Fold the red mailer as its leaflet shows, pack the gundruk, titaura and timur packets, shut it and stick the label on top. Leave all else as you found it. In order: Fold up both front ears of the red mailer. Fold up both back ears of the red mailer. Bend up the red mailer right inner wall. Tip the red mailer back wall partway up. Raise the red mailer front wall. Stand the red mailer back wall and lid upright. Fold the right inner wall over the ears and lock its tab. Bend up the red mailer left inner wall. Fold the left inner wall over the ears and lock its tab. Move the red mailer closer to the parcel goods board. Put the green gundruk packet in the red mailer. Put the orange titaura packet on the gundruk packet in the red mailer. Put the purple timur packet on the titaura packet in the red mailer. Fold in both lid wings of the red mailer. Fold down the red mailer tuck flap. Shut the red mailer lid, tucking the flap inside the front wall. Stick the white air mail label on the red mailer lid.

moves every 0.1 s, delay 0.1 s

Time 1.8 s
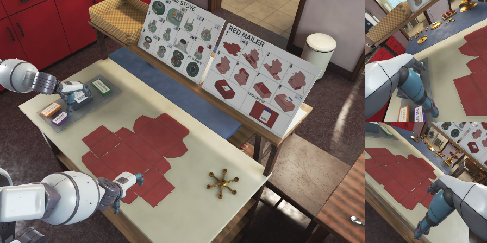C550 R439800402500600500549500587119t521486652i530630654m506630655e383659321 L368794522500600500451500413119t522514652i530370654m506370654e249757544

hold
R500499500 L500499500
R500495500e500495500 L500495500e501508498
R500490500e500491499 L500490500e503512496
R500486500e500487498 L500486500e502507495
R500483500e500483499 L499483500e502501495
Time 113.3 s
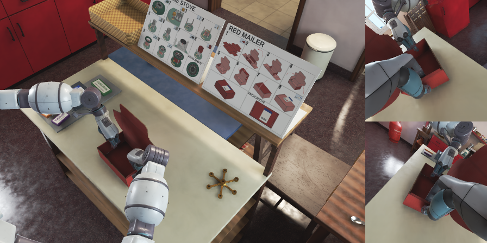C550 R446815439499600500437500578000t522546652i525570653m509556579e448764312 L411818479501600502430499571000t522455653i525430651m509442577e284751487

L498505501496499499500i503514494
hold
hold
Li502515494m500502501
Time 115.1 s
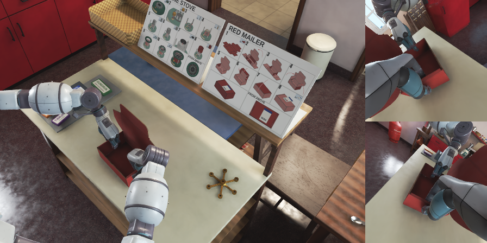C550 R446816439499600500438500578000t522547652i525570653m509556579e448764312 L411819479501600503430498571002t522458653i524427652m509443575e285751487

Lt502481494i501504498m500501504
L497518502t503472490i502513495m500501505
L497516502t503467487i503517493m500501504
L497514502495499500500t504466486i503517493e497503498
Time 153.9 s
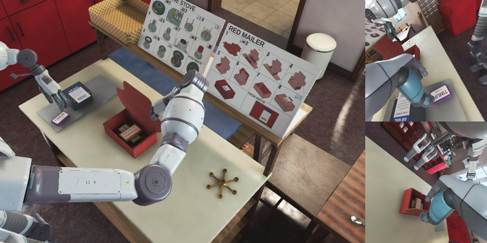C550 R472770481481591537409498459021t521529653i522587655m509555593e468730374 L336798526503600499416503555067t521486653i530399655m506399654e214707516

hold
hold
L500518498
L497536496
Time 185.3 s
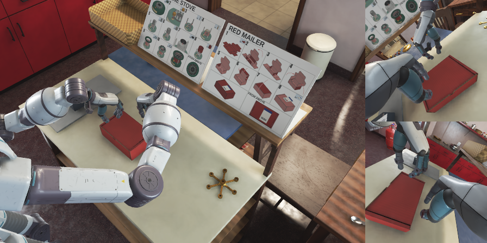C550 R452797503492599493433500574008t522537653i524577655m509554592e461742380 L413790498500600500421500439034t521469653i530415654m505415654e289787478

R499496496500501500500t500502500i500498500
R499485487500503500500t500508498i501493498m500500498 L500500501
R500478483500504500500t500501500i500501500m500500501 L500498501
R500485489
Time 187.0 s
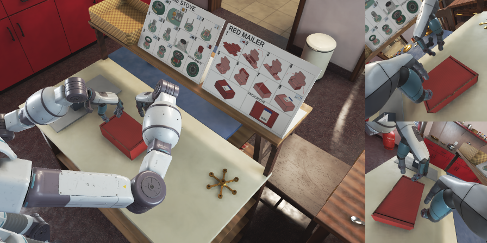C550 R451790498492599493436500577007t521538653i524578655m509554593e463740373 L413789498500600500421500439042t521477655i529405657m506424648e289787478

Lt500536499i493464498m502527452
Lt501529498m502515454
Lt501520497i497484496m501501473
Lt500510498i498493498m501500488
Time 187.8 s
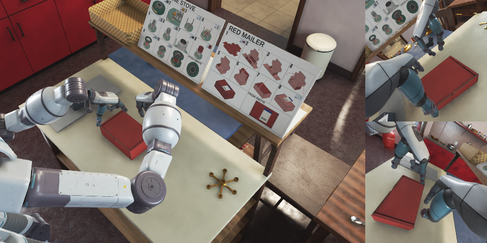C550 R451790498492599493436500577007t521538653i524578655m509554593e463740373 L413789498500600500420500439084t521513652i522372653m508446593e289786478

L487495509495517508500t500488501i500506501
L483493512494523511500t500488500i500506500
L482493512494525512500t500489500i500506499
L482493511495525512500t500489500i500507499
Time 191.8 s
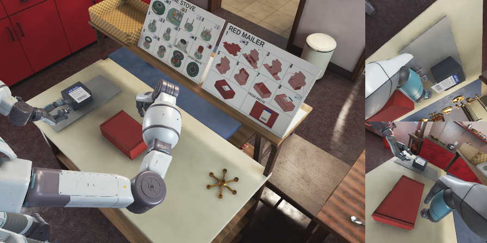C550 R451790498492599493436500577007t521538653i524578655m509554593e463740373 L352806530571507570505400505014t521466653i523418655m509446593e228717522

L516506516t500498500i500503500m499500500
L516505516t500499500i500502500m499500500
L515503515t500496499i500505499m500500499
L515501513t500499500i500502500m500500501
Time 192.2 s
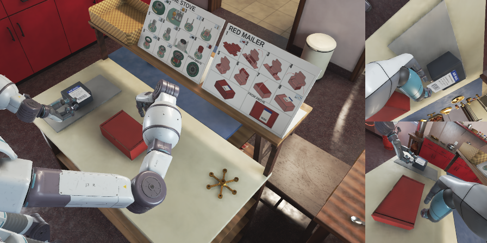C550 R451790498492599493436500577007t521538653i524578655m509554593e463740373 L358807536571507570505400505010t522464653i523422655m508446592e233719524

L510501509t500496500i501504500
L504501505i500503501m500500501
L501501502t500496500
L500500500t500499500i500501500
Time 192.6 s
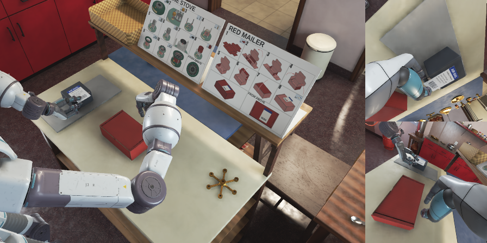C550 R451790498492599493436500577007t521538653i524578655m509554593e463740373 L361808539571507570505400505004t522460653i524426655m508446593e235720525

Lt500496499i501505498m500500499
Lt500499500i501503500m501500500
Lt499497500i500504500m501500500
Li500502501m500500501
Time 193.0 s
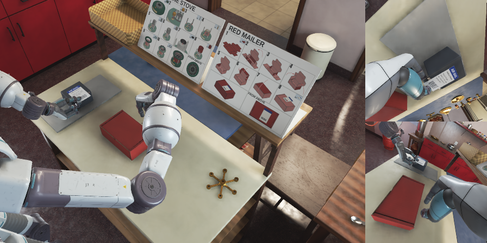C550 R451790498492599493436500577007t521538653i524578655m509554593e463740373 L361808539571507570505400505000t521457653i524430655m509446593e235720525

Lt499497500i500505500m499500500
Lt500496500i500505500
hold
Lt500496501i500502500
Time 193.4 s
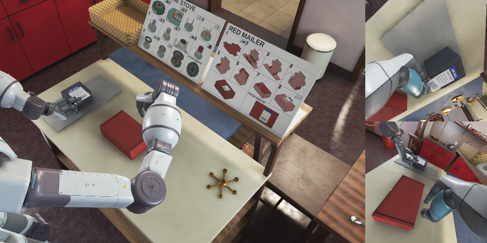C550 R451790498492599493436500577007t521538653i524578655m509554593e463740373 L361808539571507570505400505000t521454653i525434655m508446593e235720525

Lt501500500i500502499
Lt501496499i501507498m501500498
Lt501492496i502511496m501501496
Lt501487495
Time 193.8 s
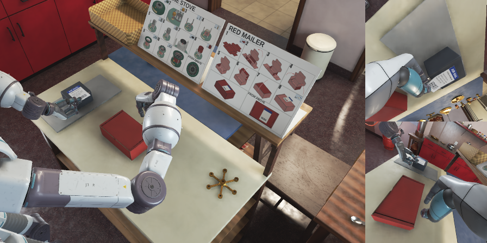C550 R451790498492599493436500577007t521538653i524578655m509554593e463740373 L361808539571507570505400505000t522454653i525437655m509446591e235720525

Lt501486496i502511496m500500496
Li502511496m500500496
L500494498t501488497m500500496
L499486496m500500496
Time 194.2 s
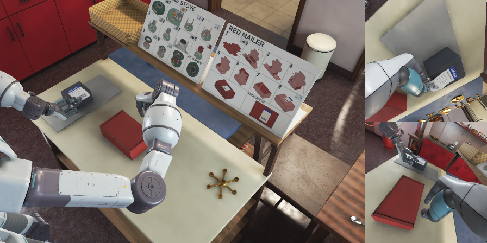C550 R451790498492599493436500577007t521538653i524578655m509554593e463741373 L361807539571507570505400505000t521451653i526436655m509446586e234719525

L497481496
L496479497m500500496
L502480495499490500500
L510482491498475501500m500500497
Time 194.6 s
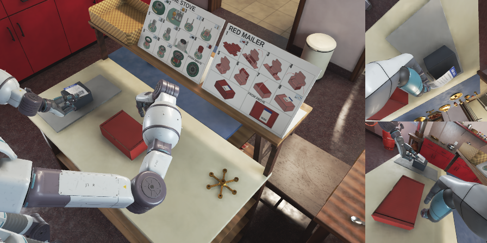C550 R451790498492599493436500577007t521538653i524578655m509554593e463740373 L360798537567508574505400506000t521451653i526436655m509446582e233717525

L517483487497466502500m500499498e562538510
L521483485496462502500e575542507
L523484484496460501500m500498498e581544500
L524488483497459501500
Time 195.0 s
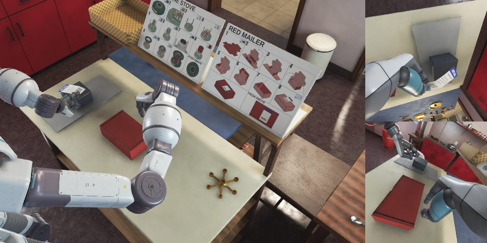C550 R451790498492599493436500577007t521538653i524578655m509554593e463740373 L366791533521514597502401514000t521451653i526436655m509445579e262733528

L520492485497465501500
L514495489498477500500
L509497494499485500500
L508499495499488500500e529492505
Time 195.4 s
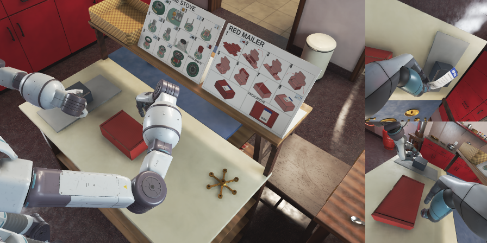C550 R451790498492599493436500577007t521538653i524578655m509554593e463740373 L371789528484517597497402517000t521451653i526436655m509444578e283744525

L509499495499489499500e535470517
L509498497499488499500e535464518
L508499497498488500500e531470512
L511499494497482500500e539469509
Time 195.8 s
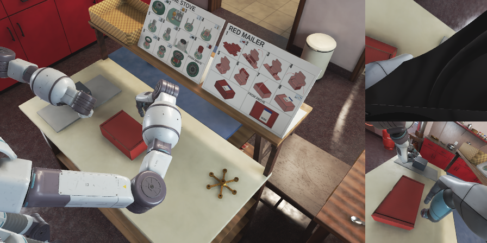C550 R451790498492599493436500577007t521538653i524578655m509554593e463740373 L374788526468518593494402517000t521451653i526436655m509444578e297732531

L517497491497473498500e551466505
L522497490497466498500e551471500
L525498490496462497500e545478496
L524500490496461496500e537477497
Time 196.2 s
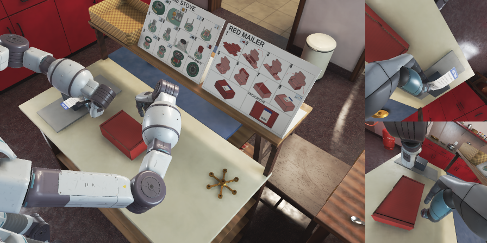C550 R451790498492599493436500577007t521538653i524578655m509554593e463740373 L380787521429522567484403515000t521451653i526436655m509444578e318719532

L521499491496461495500t503489496e530472499
L519497493496462492500e513482501
L517496494496464487500e491497504
L513497494496466483500e474506508
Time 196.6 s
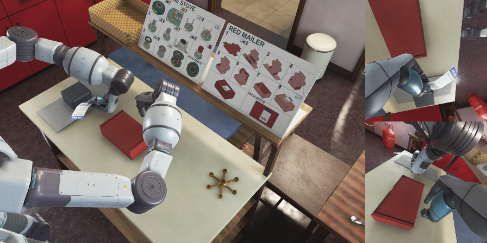C550 R451790498492599493436500577007t521538653i524578655m509554593e463740373 L389787514408537513463407504000t521451653i526436655m509444578e325713532

L511496494498467479500e462506511
L510496494501467478500e455505512
L509497493504468478500e453505510
L508498491505467482500e458506507
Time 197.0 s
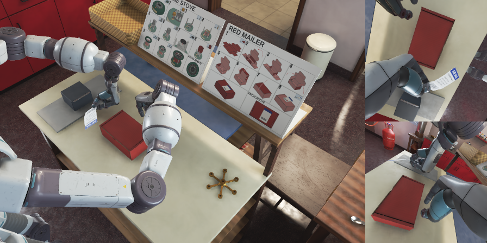C550 R451790498492599493436500577007t521538653i524578655m509554593e463741373 L394787510424561477441421482000t521451653i526436655m509444578e309715536

L510499491505464488500e470506504
L511502489503462494500
L512503489501461498500
L512503489498462500500
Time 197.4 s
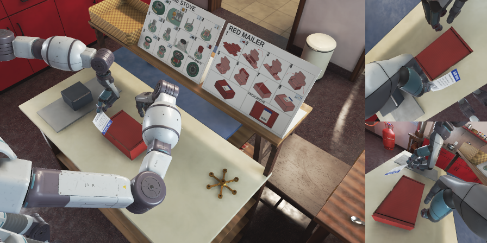C550 R451790498492599493436500577007t521538653i524578655m509554593e463741373 L401787504454570446454429447000t521451653i526436655m509444578e299718537

L511504489494463503500e492511497
R497501500501500499500 L509507490489464505500e492513496
R493501500502500498500 L509508491484466505500
R490501500502500498500 L508509490483467503500
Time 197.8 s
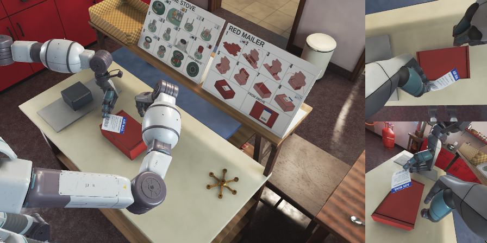C550 R449791498494600495436500577007t521538653i524578655m509554593e463741372 L407789498491555417494416445000t521451653i526436655m509444578e295725535

R489501500502500498500 L507507488488466501500
R488501500503499498500 L507506486495464500500
R488502499503499498500 L508506483500462500500e474508497
R488502499503500498500 L509506480503462501500
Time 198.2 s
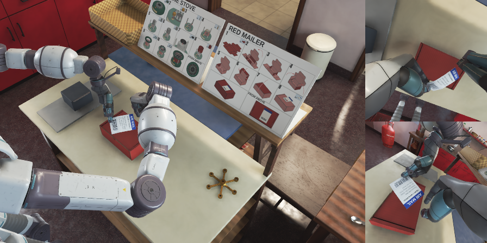C550 R445791498496600498435499576007t521538653i524578655m509554593e462743370 L412792492532549419518413454000t521451653i526436655m509444578e285731532

R489501500503500498500 L510506480503462502500
R492502500502499498500 L509505483502468501500
R496501500 L505502491501483501500
R499500501
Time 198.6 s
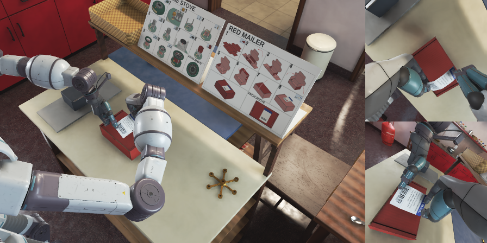C550 R441791498499600502435498576007t521538653i524578655m509554593e462744369 L417794486561553441538415464000t521451653i526436655m509444578e282735530

hold
hold
hold
R492506500 L499511500
